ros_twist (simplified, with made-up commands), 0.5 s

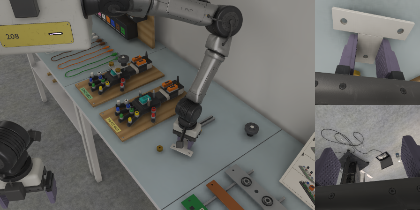R 518 13 336, 0 0 -100, 0 100 0, 94. L 142 463 33, 0 0 -100, -60 -80 0, 31. Base. Camera 936 260 958, -74 8 -67, 12 99 -1

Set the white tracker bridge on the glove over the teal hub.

right_twist: {linear: {x: 0.000, y: 0.000, z: 0.000}, angular: {x: 0.00, y: 0.00, z: 0.00}}
right_gripper: {position: 0.094}
left_twist: {linear: {x: 0.007, y: 0.004, z: -0.014}, angular: {x: 0.00, y: 0.00, z: -1.30}}
left_gripper: {position: 0.000}
cmd_vel: {linear: {x: 0.000, y: 0.000}, angular: {z: 0.000}}
